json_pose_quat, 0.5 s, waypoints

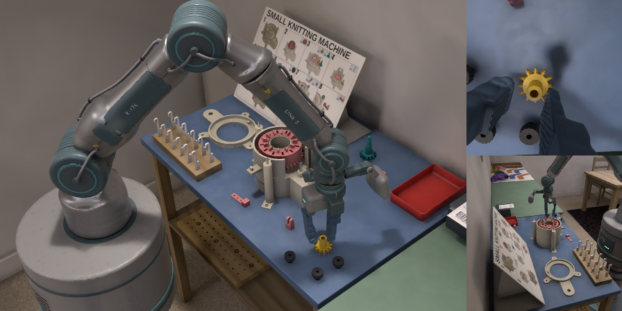R 437 -350 53, 0 0 -100, 93 -36 0, 32. Base. Camera -309 -1098 1160, 43 64 -63, 79 -61 -8
{"arm": {"position": [0.437, -0.350, 0.053], "rotation": [0.001, -0.823, -0.568, -0.002], "gripper": 0.032}, "base": [0.000, 0.000, 0.000]}

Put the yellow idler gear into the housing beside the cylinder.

{"arm": {"position": [0.434, -0.348, 0.025], "rotation": [-0.001, -0.824, -0.566, -0.002]}}
